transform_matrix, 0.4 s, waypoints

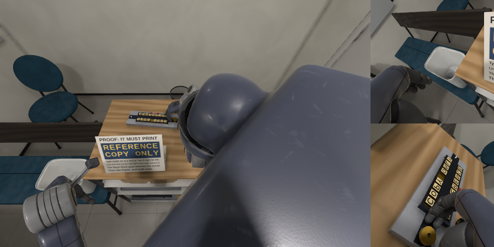R 387 -536 40, 0 0 -100, 91 40 0, 35, tips 15 22 124, 24 72 125, 6 72 125, -10 40 66, -21 39 59. L 429 3 230, 0 0 -100, -100 0 0, 96, tips 15 12 123, 21 -106 124, 4 -106 125, -13 -107 122, -28 -104 102. Base. Head -62 54. Camera 67 -67 771, 27 -52 -81, -88 -47 0
right matrix: -0.405 0.914 -0.002 0.387 0.914 0.405 -0.005 -0.536 -0.004 -0.004 -1.000 0.040; gripper: 0.035; thumb: 0.015 0.022 0.124; index: 0.024 0.072 0.125; middle: 0.006 0.072 0.125; ring: -0.010 0.040 0.066; little: -0.021 0.039 0.059
left matrix: 0.000 -1.000 -0.002 0.429 -1.000 0.000 0.002 0.003 -0.002 0.002 -1.000 0.230; gripper: 0.096; thumb: 0.015 0.012 0.123; index: 0.021 -0.106 0.124; middle: 0.004 -0.106 0.125; ring: -0.013 -0.107 0.122; little: -0.028 -0.104 0.102
base: 0.000 0.000 0.000
head: -1.083 0.943

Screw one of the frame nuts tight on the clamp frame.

right matrix: -0.886 0.464 0.003 0.387 0.464 0.886 0.000 -0.538 -0.003 0.001 -1.000 0.040; gripper: 0.029; thumb: 0.015 0.026 0.124; index: 0.024 0.069 0.125; middle: 0.006 0.069 0.125; little: -0.022 0.039 0.059
left matrix: 0.000 -1.000 -0.004 0.429 -1.000 0.000 0.001 0.004 -0.001 0.004 -1.000 0.230
head: -1.081 0.942
